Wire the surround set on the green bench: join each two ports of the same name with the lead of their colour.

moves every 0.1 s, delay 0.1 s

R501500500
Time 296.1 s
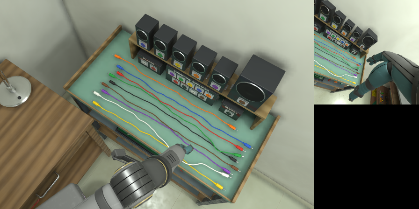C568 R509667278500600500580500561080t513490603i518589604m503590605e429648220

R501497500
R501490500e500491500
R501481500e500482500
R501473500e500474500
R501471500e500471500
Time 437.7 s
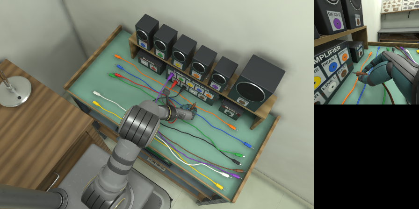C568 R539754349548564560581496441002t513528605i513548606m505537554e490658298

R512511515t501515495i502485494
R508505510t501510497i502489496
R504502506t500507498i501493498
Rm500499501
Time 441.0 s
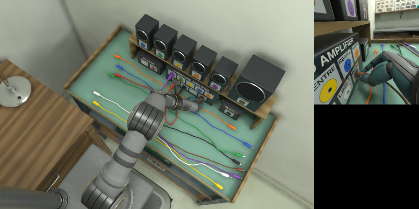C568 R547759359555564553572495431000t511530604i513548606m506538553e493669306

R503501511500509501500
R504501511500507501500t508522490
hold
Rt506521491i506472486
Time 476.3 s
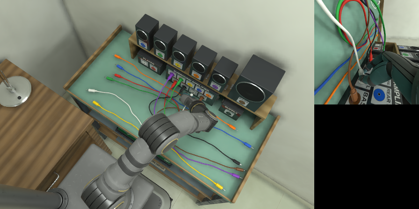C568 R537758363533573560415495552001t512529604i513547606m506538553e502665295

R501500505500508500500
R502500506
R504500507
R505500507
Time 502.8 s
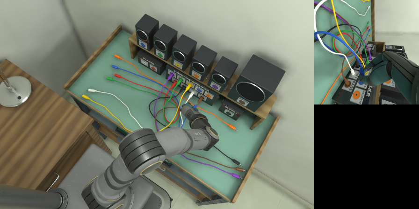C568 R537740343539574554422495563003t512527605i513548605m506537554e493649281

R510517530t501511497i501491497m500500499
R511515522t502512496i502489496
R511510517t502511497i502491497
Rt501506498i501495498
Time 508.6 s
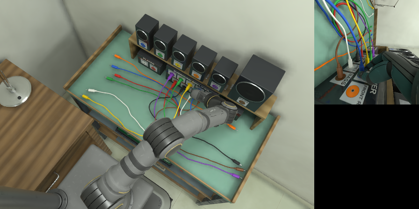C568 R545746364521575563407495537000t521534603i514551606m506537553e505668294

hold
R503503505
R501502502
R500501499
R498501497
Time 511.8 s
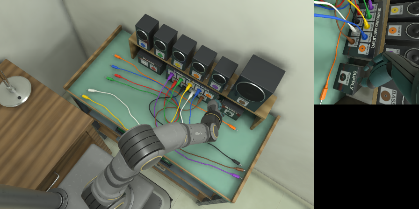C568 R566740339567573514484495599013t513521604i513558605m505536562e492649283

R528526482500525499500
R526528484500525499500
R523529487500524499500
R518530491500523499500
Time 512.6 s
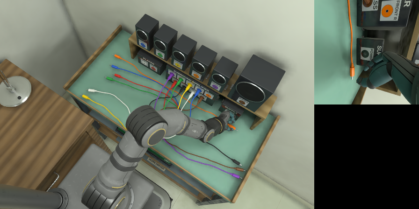C568 R579757330566572480534495594013t513521604i513558605m505536562e494662300

R500504501500503500500
R500502500
hold
hold
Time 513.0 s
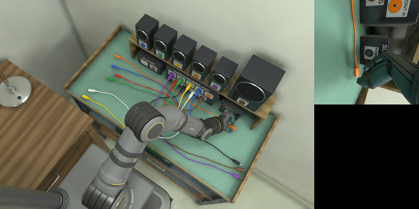C568 R579760330566572476539495592013t513521604i513558605m505536562e493665303

R501504502
R502508504
R503512504
R503513503500501500500
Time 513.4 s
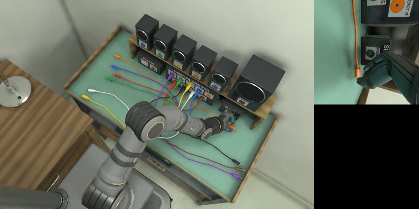C568 R580761331565572476539495592013t513521604i513558605m505536562e493666304

R502511501500503500500
R500507500500506500500
R499504499500510500500
R499502498500513500500
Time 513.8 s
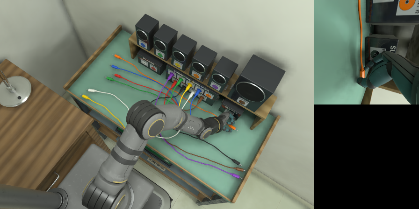C568 R580764331564572474542495590013t513521604i513558605m505536562e493669306

R499501499500512500500
R499500499500510500500
hold
hold
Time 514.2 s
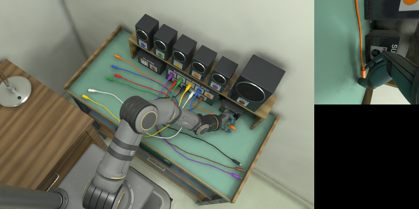C568 R580765331561572466553495585012t511522604i513558605m505536562e488672311

Rt502499501
Rt502498501
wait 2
R502501502t502503500i500498500
R503501503t501505500i500495500
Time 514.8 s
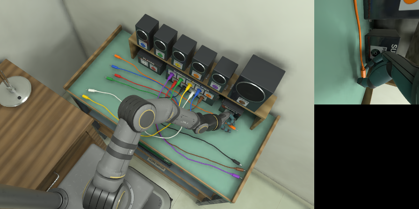C568 R580765331560572465555495584013t512521605i513558605m505536562e487673312

R503501504t501506500
R502501503t501506500i500495500
Rt501506500i500495500
Rt502506500i501495500
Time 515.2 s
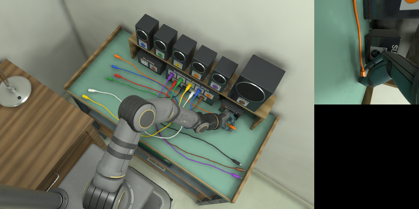C568 R580765331560572465555495584008t511525605i513554605m505536562e487674313

Rt502506500i501495500
Rt502504499i500497499
Rt502508497i501492497m500500499
Rt503513495i502488495m500500497
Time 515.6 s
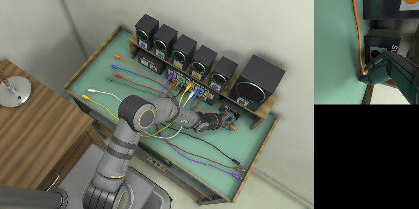C568 R580765332560572465555495584002t511529605i513551606m505536562e487674313

hold
Rt502509497i501493498m500500497
R500500499t502507498m500500497
R500497499500498500500t502509497i501492497
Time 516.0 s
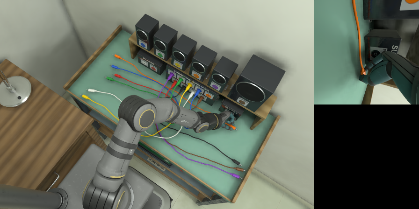C568 R580765332560572465555495584001t511529604i513550605m505537559e487674313

R499494497500495500500t502507498i501493498m500500497
R497487495500489500500t502506498i501494498
R492482493500484501500m500500497
R485480493500479501500m500501498
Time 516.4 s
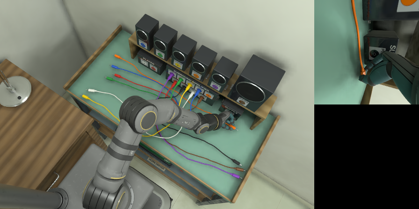C568 R580763331562572468551495586002t512529604i513550605m506537556e488671310

R479480492500475501500
R474481492500474501500t501508498i501493498
R471482492501473501500t501509497i501492497m500500499
R469483492501473501500t501511497i502491497
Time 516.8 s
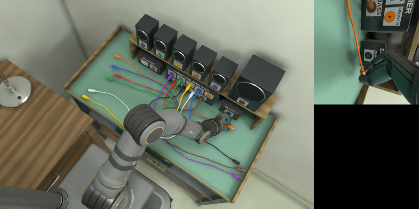C568 R574757329567572483528496596002t512529604i513550605m506538554e493660298

R469484492500473501500t501512496i502489496
R470484492500473501500t502513496i502488496m500500499
R471485493500473501500t502514495i502487495
R472485494500473501500
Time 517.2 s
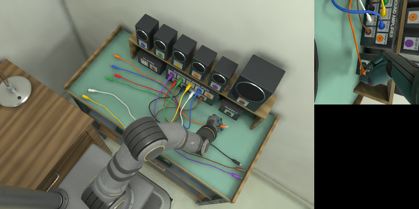C568 R565752327569572503500496600001t511529604i514550605m506537553e493652287

R473486496500473502500
R475487499499473502500
R478487503499473501500
R480488507500473501500
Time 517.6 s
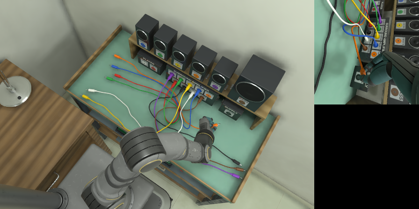C568 R556747327564573523471496595001t511530604i514549605m506538553e492648280

R482488510500473501500
R484489515500473501500t502509497i500491497
R486490520499473501500t502505499i500495499
R489492526499473501500m500500501
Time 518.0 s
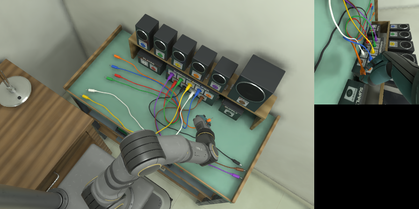C568 R549743330554573541444496583001t511530604i514550605m506538553e492648279

R491494529500473501500i501494498
R495498532500475501500
R499503532500479501500
R505511531500486501500t501507498m500500501
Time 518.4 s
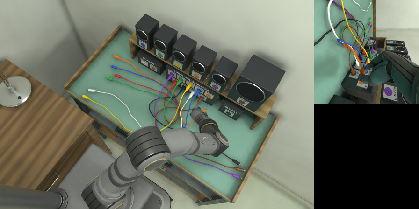C568 R546741338542574553425495566002t512529605i513550605m506537554e496651283

R509516527t501508498i501493498
R511515523t501510497i501492497m500500499
R511511518t501507498i501495498m500500499
hold
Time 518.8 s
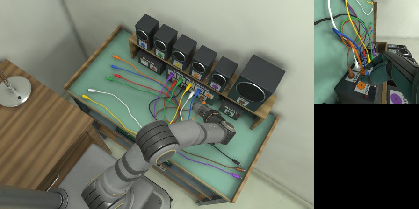C568 R548745349532574559415495553002t511529605i513550605m506537554e501658288

R504502506m500500501
hold
hold
hold
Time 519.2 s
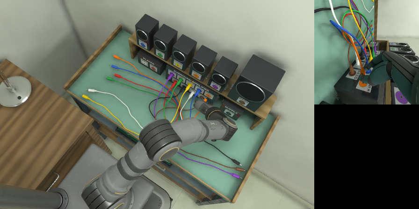C568 R549747351532574559415495553002t511529604i514550605m506537554e503661290

R502501501
R504501503500499500500
R505501504
R505501505
R505500505
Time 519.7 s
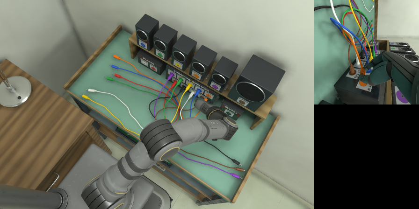C568 R550747352532574559415495552002t511529604i514550605m506537554e503662290

R504500505
hold
hold
Ri500493498
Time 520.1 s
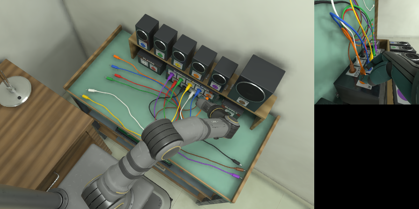C568 R551747354532574559415495552002t512529604i514550605m506537554e504663291

Rt501508498i500492498
Rt501509497i501491497m500500499
Rt502511497i502489497
Rt502513496i502488496
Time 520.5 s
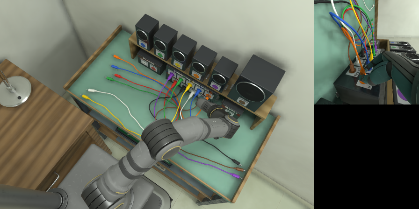C568 R551747354532574559415495552002t512529604i513550605m506537554e504663291

R501500503500502500500i502487495m500500499
R502500504500503500500t501513495
R503500506
R504500507
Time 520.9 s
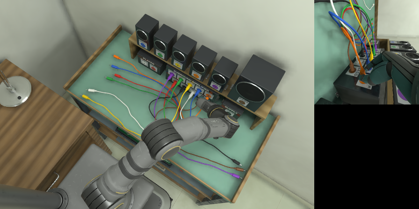C568 R552747354532574559415495553001t512529605i513549605m506537553e504663291

hold
R503500505
hold
hold
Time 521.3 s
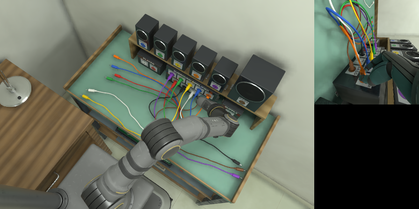C568 R552747355533574558416495554001t512529604i513549605m506537553e504663291

R502500503
hold
Rt501517494i503486495
R504501504500497500500t502523490i504480491
R505501505500494500500t502524490
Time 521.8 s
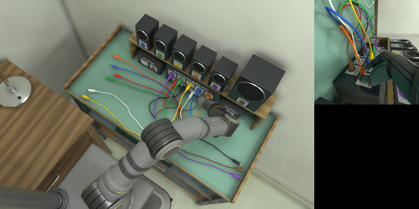C568 R552747355533574558416495554001t513529604i515549605m506537553e504664291

R506502506500491500500t501524490i502479490
R507502507500490499500i504479490
R508501507500490499500
R507501506500491500500
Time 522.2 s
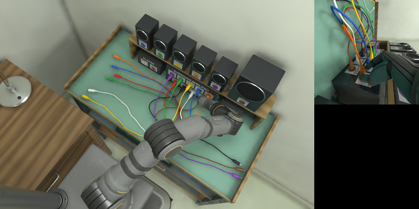C568 R553747356528574561412495546000t514530604i514549605m506537553e506666292

R507501506500492500500
R507500506501494500500
Rt499520491
hold
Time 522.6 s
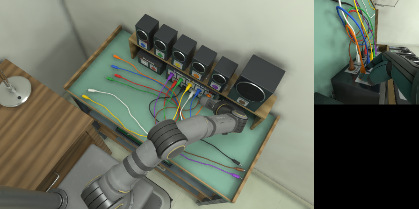C568 R554747356522574563408495539000t515532604i513551605m506537553e508670293

hold
R505501506500500499500t500521490
hold
hold
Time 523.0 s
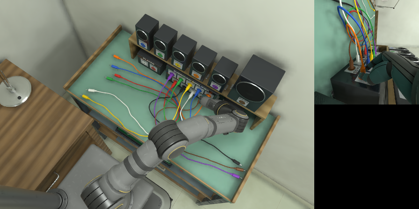C568 R554747357521574563407495538000t516533603i513551605m506537553e508671293

R503501503
R501501501
R499500499
R499500498
R499500498
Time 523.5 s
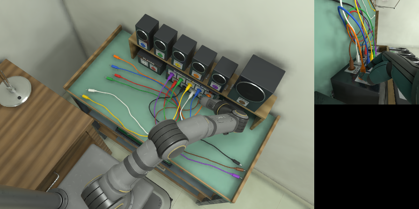C568 R554747356522574563407495538000t516533603i513552605m506537553e508670293

R499500498
Rt500517493i504478491
Rt499510497i503485495
Rt499508497i502488496
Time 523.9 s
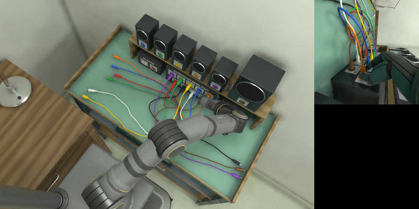C568 R553747356522574563408495538000t515533603i513552605m506537553e508670293

hold
Rt500508497i501490497
Rt500503499i501497499
R501500500t501500500i501500500
R500500500500505500500t500499500i500501500
R499499500500510500500t500498500i500501500
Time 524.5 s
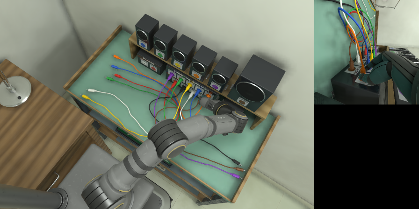C568 R553747356522574563408495538002t514531604i513553606m506537553e508669293

R498497499500512500500t500497500i500502500
R497493498500511500500t500493500i500505499m500500501
R495486494500512500500t499492500i500505499m500499505
R492479489500514500500i500503500m500500505
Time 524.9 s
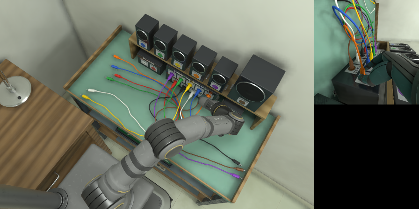C568 R553746356529574561412495548006t514528604i513555606m506537553e505666292

R491474482500517500500m500500505
R493473474500519500500t499498500i500499500m499500505
R501479463500522500500
R509486454500524500500
